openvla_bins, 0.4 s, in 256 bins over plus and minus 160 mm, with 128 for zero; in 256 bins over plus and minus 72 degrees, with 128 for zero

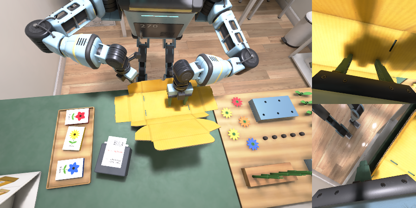R -128 -122 778, 12 30 94, 80 53 -27, 0. L 107 -5 764, -1 61 79, 99 -9 8, 66. Base. Camera 707, 4 -41 -91

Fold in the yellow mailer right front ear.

130 166 110 127 128 128 0 128 128 128 128 128 128 153 128 128 128
